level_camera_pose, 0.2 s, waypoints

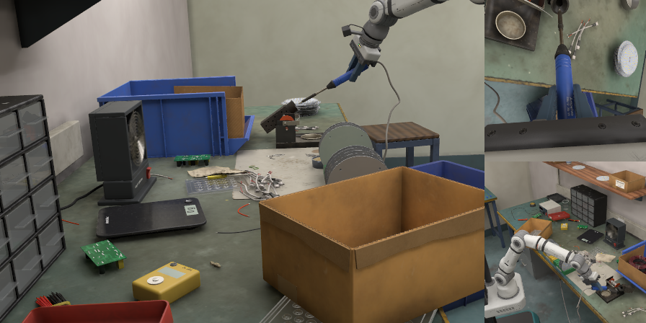R 333 244 1823, -35 84 43, -18 -51 84, 22. Camera 1201, -1 27 96, 100 5 0
R583561706465584543482449584022

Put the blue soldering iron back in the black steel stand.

R582561706465584543482449584000
